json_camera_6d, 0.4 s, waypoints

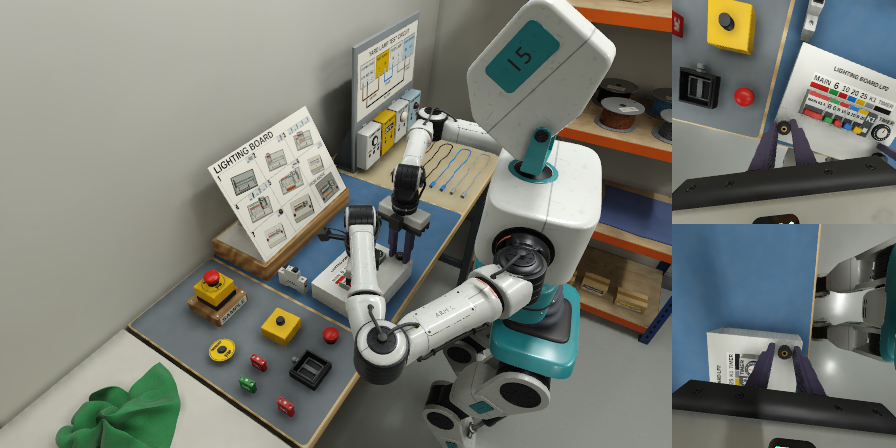R 177 86 1209, 2 76 65, 77 40 -50, 33. L 58 187 1091, 2 76 65, 16 -64 75, 23. Base. Camera 926, -2 -76 -65
{"right": {"position": [0.177, 0.086, 1.209], "rotation": [0.642, -0.506, 0.576, 0.767, 0.401, -0.502], "gripper": 0.033}, "left": {"position": [0.058, 0.187, 1.091], "rotation": [-0.986, -0.090, 0.140, 0.165, -0.641, 0.750], "gripper": 0.023}, "base": [0.000, 0.000, 0.000]}

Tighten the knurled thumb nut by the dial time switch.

{"right": {"position": [0.177, 0.086, 1.209], "rotation": [0.750, -0.436, 0.497, 0.661, 0.476, -0.580], "gripper": 0.014}, "left": {"position": [0.058, 0.187, 1.091], "rotation": [-0.494, -0.552, 0.671, 0.869, -0.333, 0.366], "gripper": 0.017}, "base": [0.000, 0.000, 0.000]}
